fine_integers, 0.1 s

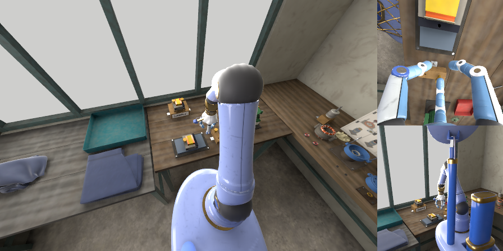R 471 -24 115, 0 1 -100, 98 -18 0, 40, tips 0 -28 146, 24 14 146, -25 15 147. Base. Camera 15 143 755, 61 -7 -79, -11 -99 0
47146,-2418,11522,-24073,-20078,-73,4045,0,-2798,14649,2450,1400,14619,-2451,1452,14682,0,0,0

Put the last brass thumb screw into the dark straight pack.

48020,-5219,11233,-19977,-24194,-117,4036,0,-2797,14670,2522,1359,14681,-2442,1444,14687,-21,3,0
